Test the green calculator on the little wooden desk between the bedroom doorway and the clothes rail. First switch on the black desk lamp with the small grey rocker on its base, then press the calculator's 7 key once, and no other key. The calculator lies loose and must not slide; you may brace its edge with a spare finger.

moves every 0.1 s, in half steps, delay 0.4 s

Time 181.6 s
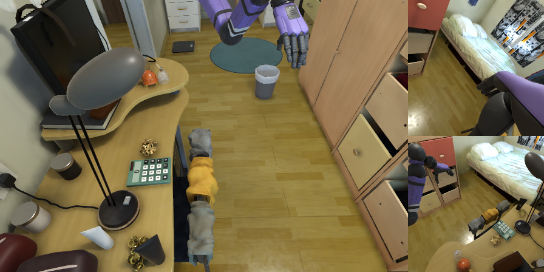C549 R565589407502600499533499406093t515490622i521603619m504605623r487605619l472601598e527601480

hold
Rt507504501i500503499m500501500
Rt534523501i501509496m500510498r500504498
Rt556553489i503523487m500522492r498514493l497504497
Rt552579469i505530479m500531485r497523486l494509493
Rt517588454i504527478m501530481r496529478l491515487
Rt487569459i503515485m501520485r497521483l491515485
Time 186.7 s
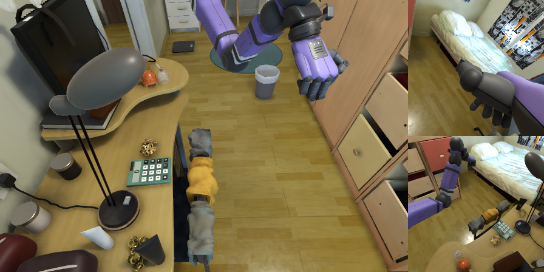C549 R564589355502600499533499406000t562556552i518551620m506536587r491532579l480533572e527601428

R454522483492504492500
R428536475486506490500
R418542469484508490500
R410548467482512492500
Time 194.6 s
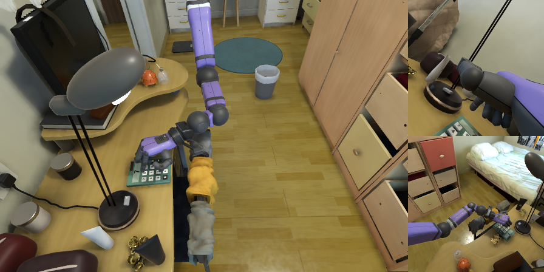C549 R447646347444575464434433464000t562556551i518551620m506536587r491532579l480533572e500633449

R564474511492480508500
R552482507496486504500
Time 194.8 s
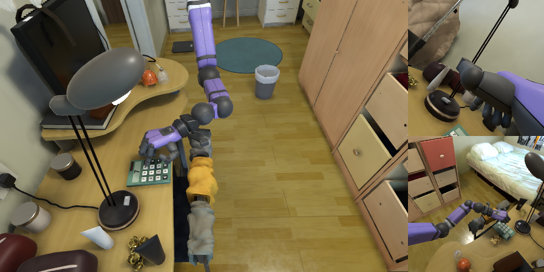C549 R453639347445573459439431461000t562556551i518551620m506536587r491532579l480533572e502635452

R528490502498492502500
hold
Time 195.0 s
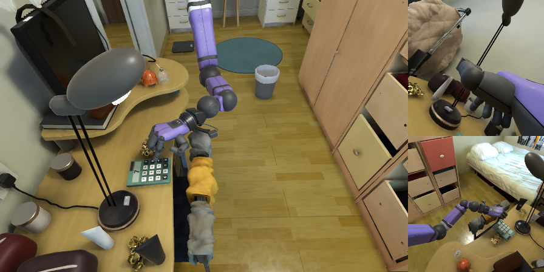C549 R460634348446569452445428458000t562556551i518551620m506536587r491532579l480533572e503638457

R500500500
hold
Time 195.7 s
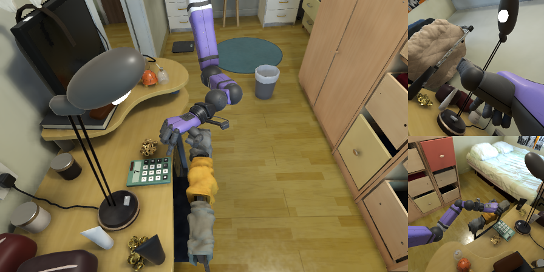C549 R469630349448566445452425455000t562556551i518551620m506536587r491532579l480533572e505641463

Rt446449546i503526497m500556518r497560528l491559523
Rt450461524i502517496m499535504r499552507l495557505
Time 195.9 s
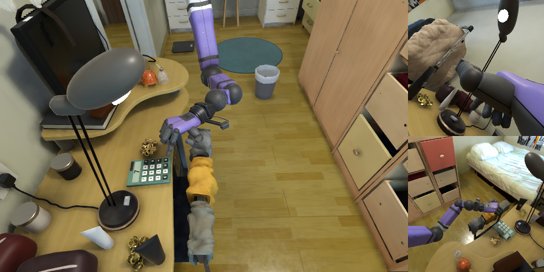C549 R469630349448566445452425455000t565555555i517555621m506537589r491532579l480533572e505641463

Rt465478506i503507498m500514499r500524498l499534495
Rt486490500r500512497l501514495
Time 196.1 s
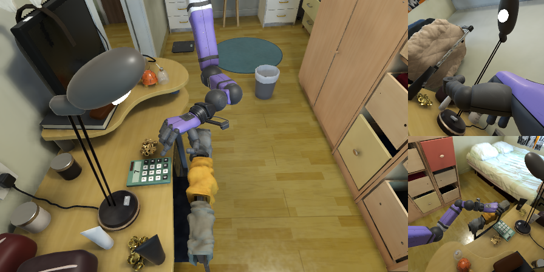C549 R469630349448566445452425455014t573540587i517579623m505558613r489542603l478537586e505641463

Rt494496499r500506499
Ri500501500m500501500l500502499
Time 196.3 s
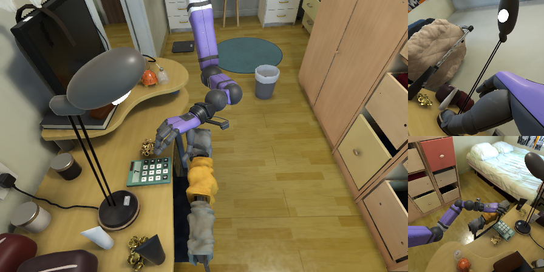C549 R469630349448566445452425455077t539505620i519598621m504597624r487586623l472578605e505641463

hold
hold
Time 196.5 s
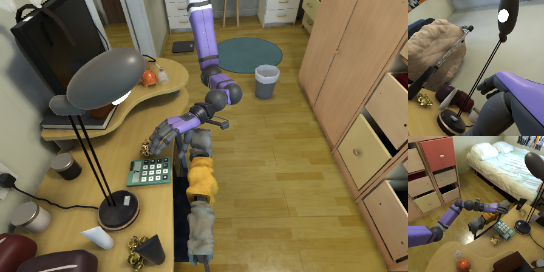C549 R469630349448566445452425455093t519493622i521602619m504604623r487601621l472599600e505641463

hold
hold
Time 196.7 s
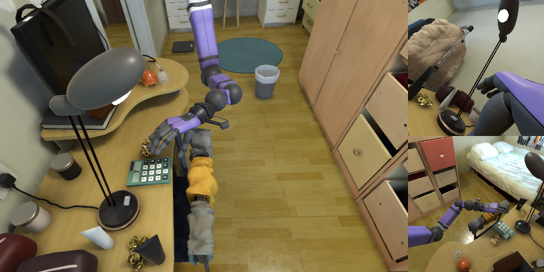C549 R469630349448566445452425455093t516491622i521603619m504605623r487605620l472601599e505641463

hold
hold
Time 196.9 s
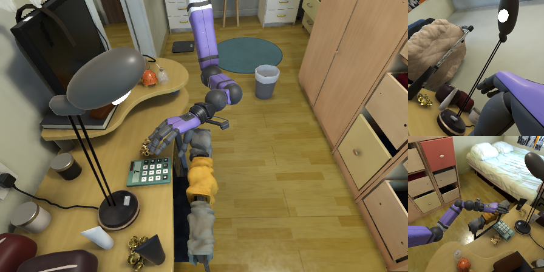C549 R469630349448566445452425455093t516490622i521604619m504605623r487606620l472601599e505641463

hold
hold
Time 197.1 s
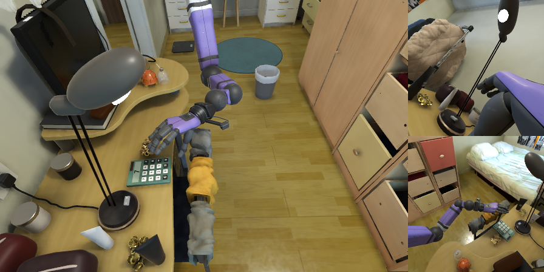C549 R469630349448566445452425455093t516490622i521604619m504605623r487606620l472601598e505641463

hold
hold
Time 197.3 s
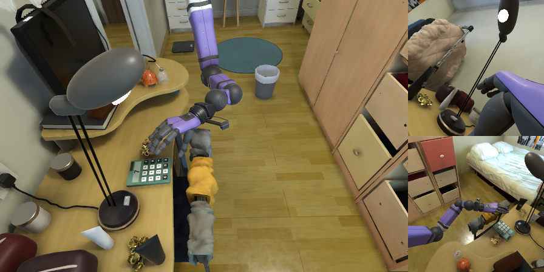C549 R469630349448566445452425455093t516490622i521604619m504605623r487606620l472601598e505641463

hold
hold
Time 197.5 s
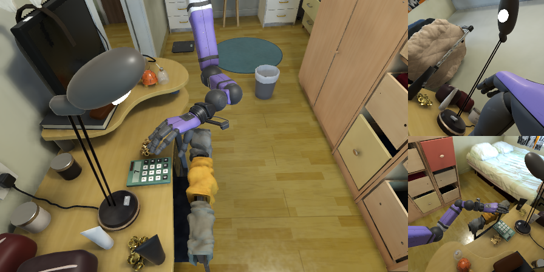C549 R469630349448566445452425455093t516490622i521604619m504605623r487606620l472601598e505641463

done
